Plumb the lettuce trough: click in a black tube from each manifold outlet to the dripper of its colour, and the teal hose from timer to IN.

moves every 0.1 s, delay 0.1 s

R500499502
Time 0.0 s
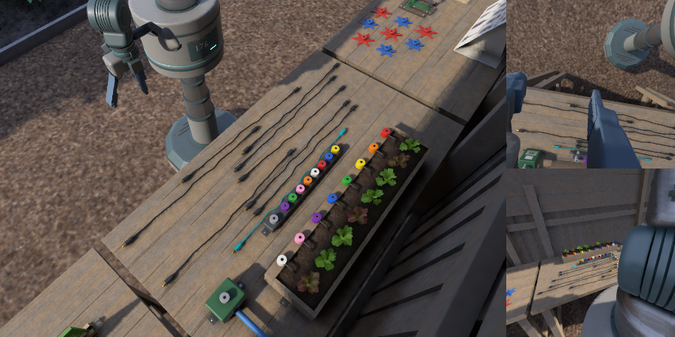C559 R414678425500600501572499569090e422541486

B502497500
B507489500
B514478500
B521467500
R499500498 B527458500
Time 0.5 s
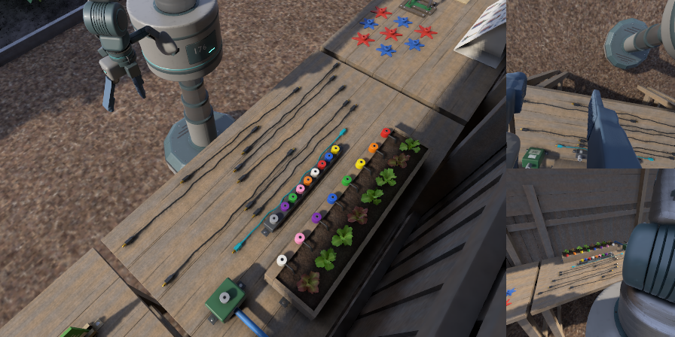C559 R413678418500600501572500569090e420541480

B531451500
B533447500
B534446500
B533448500
B531452500
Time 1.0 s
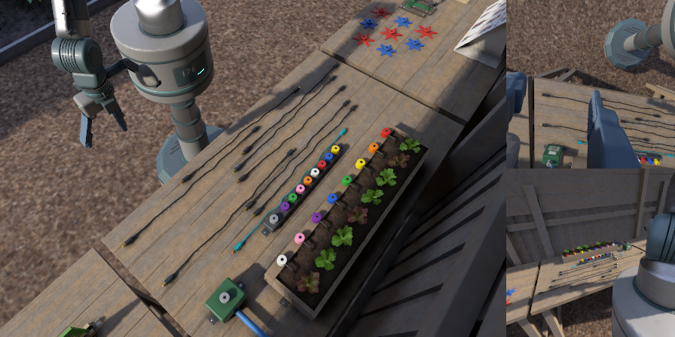C559 R405678386500600501572499569090e413541451

B527458500
B522466500
B515477500
B508488500
hold
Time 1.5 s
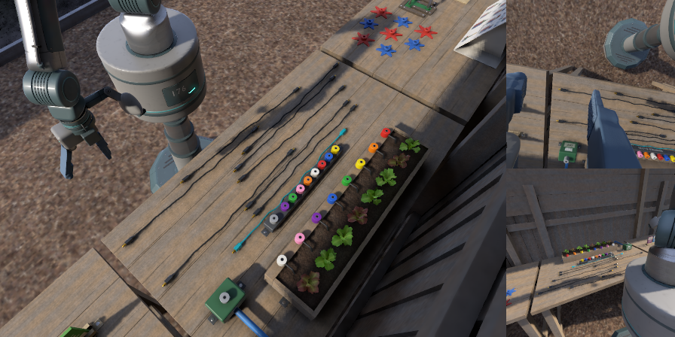C559 R400678365500600501572499569090e407541428

hold
hold
hold
hold
hold
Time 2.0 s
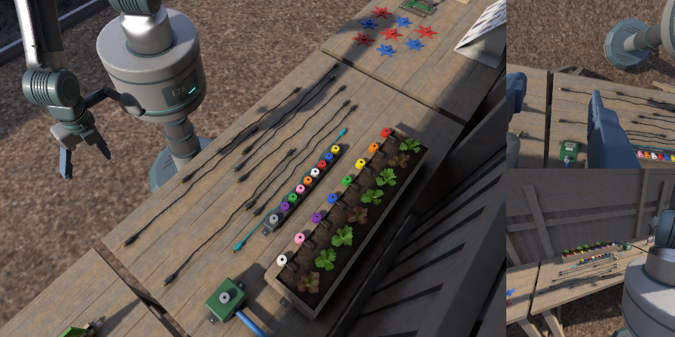C559 R400678365500600501572499569090e407541426

hold
R508498501502495502460
R517497501504489503460
R524497501506486504460
R526496501507484505460
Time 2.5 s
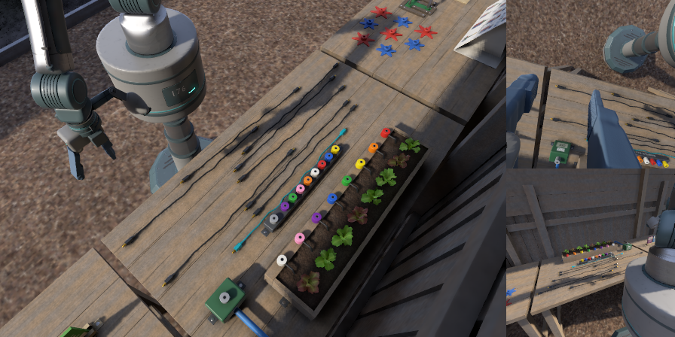C559 R404678365497600505564498577067e409541425

R526496500506484506480
R526496500506484506500
R526496501506483507500
R526496500505483507500
R527496500504484507500
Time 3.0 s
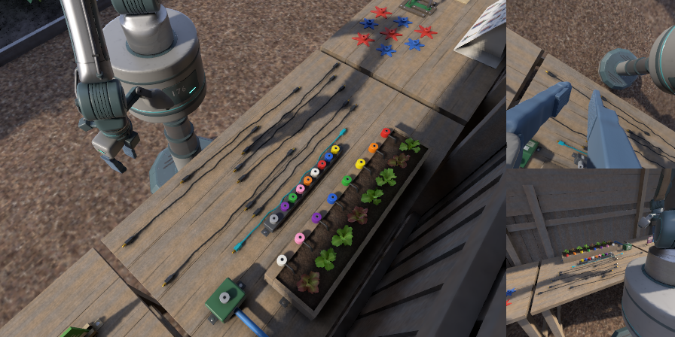C559 R418676364481597513538495592033e420544422

R526496499504484507500
R526496499504484508500
R526496499503484508500
R527496499502484508500
R526496499502484509500
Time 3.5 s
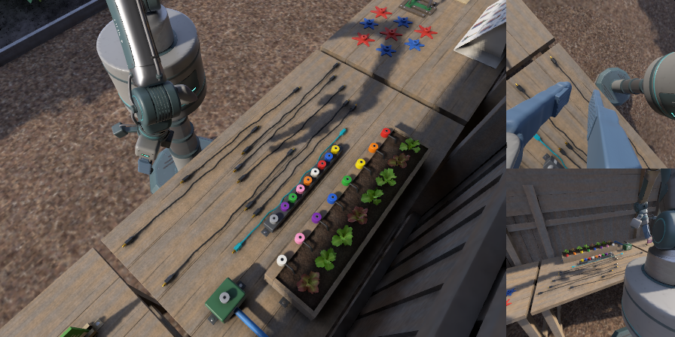C559 R433674363464593511510492599033e432547420

R526495499502484509500
R527495498501484509500
R527496498500484509500
R527495498499484509500
R527495498499483509500
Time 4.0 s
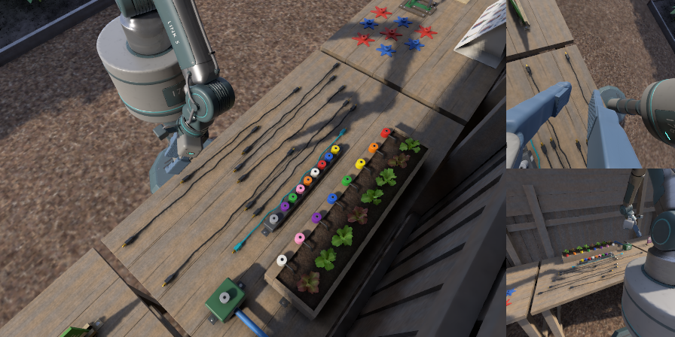C559 R447673361447585499481489598033e446551421

R528495497498483508500
R528495497497484508500
R527495497497484509500
R528496497497484509500
R528496496496484508500
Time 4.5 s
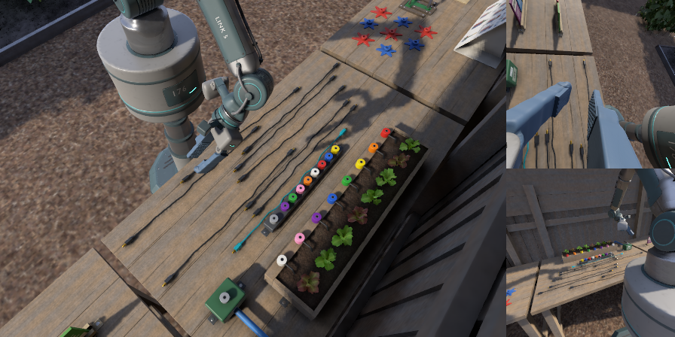C559 R462671359437574478454487588033e458554425

R528495496495484507500
R528495496495484507500
R529494496494484507500
R529495496493484507500
R529495497493483506500
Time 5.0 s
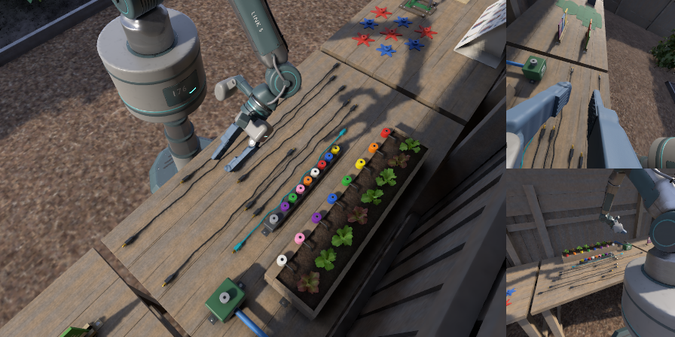C559 R478668356438562452432487572033e468558430

R529495496493483506500
R530494496492484505500
R529495496492485504500
R525496497493486503500
R519496498494489503500
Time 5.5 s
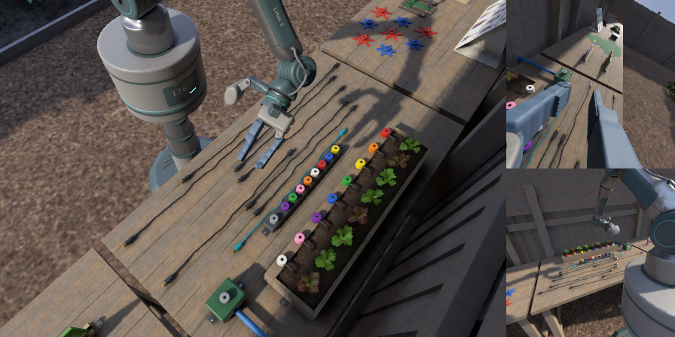C559 R495666354450549428415488551033e476561435

R510497499497494501500
R502498499499498500500
hold
R498499500
hold
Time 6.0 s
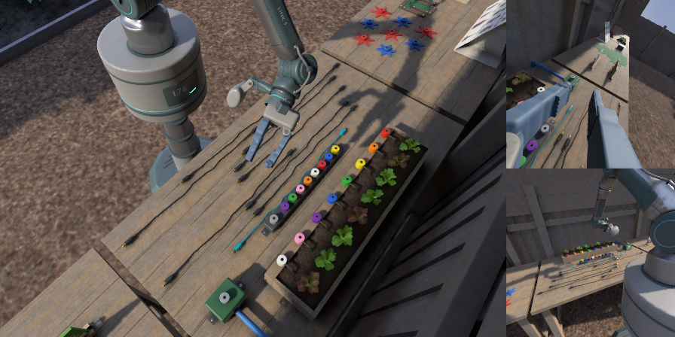C559 R499666354455545422411488544033e478562437

R499499501
R498498501
R497498501
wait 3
R499500501
R499503501e501506499
R499507501e501511499
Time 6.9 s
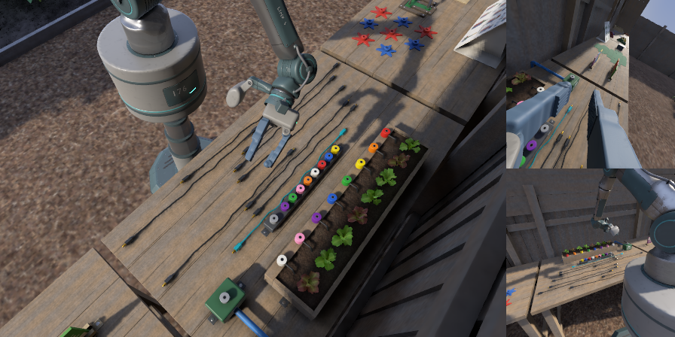C559 R499666354455545422411488544033e478561437

R499512500e501515499
R499515500e501519499
R498520500e501523498
R498524501e502525498
R499525501e503526497
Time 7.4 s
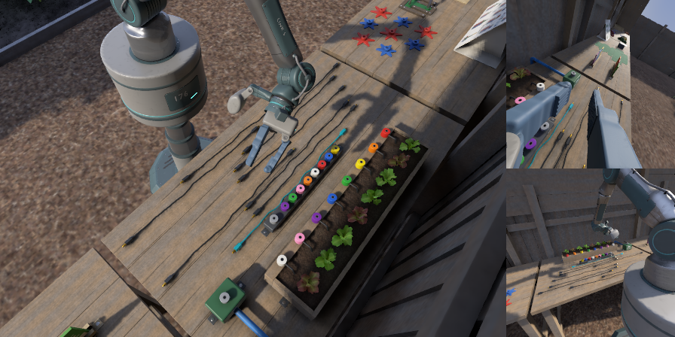C559 R499674354455545423411488544033e478569437

R499522500e503525498
R499520500e501523499
R499519500e500522499
R499519501e501523499
R499520501e501523499
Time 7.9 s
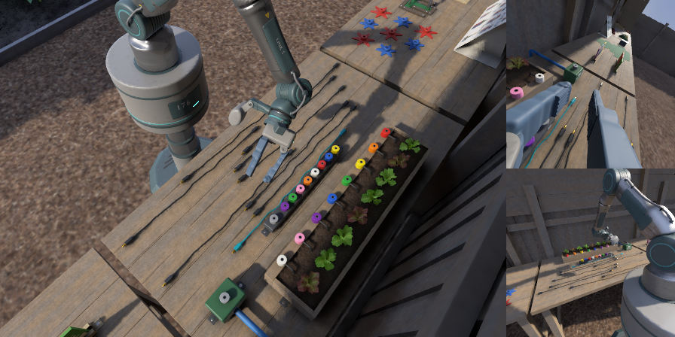C559 R499687354455545422411488544033e478582436

R499521501e501524499
R499522500e501524498
R498520500e501523499
R498520500e501523499
R499519500e501522499
